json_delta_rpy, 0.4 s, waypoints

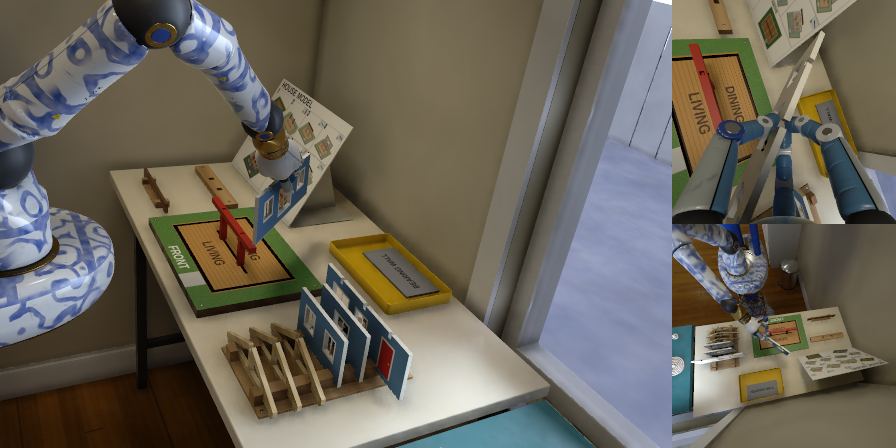R 600 115 210, 48 49 -73, 73 -69 1, 3, tips 0 -14 147, 5 4 145, -7 4 144. Base. Camera 43 -1010 764, 47 76 -46, 88 -46 13

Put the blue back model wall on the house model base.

{"arm": {"position": {"x": 10.8, "y": 49.8, "z": -4.1}, "rotation": {"roll": 1.7, "pitch": 1.0, "yaw": 26.0}, "grip": 0.07, "thumb": {"thumb_x": 0.0, "thumb_y": 25.4, "thumb_z": -16.4}, "index": {"index_x": -9.0, "index_y": -19.0, "index_z": -11.0}, "middle": {"middle_x": 9.1, "middle_y": -15.9, "middle_z": -10.0}}, "base": {"forward": 0.0, "left": -0.1, "turn_left": 0.0}}
